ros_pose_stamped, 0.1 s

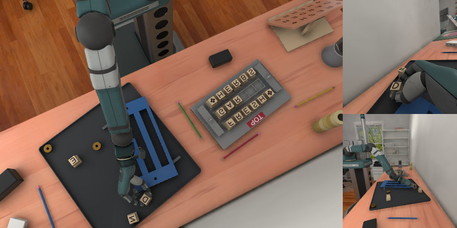R 260 756 785, -34 78 -52, 91 42 4, 14, tips 15 24 125, 15 63 125, 7 44 73. Base. Camera 157 768 1849, -10 -22 -97, -90 44 0
pose: {position: {x: 0.2605, y: 0.7559, z: 0.7850}, orientation: {x: -0.464, y: -0.739, z: -0.278, w: 0.402}}
gripper: {position: 0.0141}
thumb: {thumb_x: 0.0153, thumb_y: 0.0243, thumb_z: 0.1247}
index: {index_x: 0.0152, index_y: 0.0632, index_z: 0.1254}
middle: {middle_x: 0.0067, middle_y: 0.0435, middle_z: 0.0730}
base: {forward: 0.0000, left: 0.0000, turn_left: 0.000}

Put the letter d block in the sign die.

pose: {position: {x: 0.2603, y: 0.7557, z: 0.7850}, orientation: {x: -0.463, y: -0.740, z: -0.277, w: 0.403}}
gripper: {position: 0.0143}
thumb: {thumb_x: 0.0153, thumb_y: 0.0233, thumb_z: 0.1247}
index: {index_x: 0.0152, index_y: 0.0642, index_z: 0.1255}
middle: {middle_x: 0.0066, middle_y: 0.0435, middle_z: 0.0732}
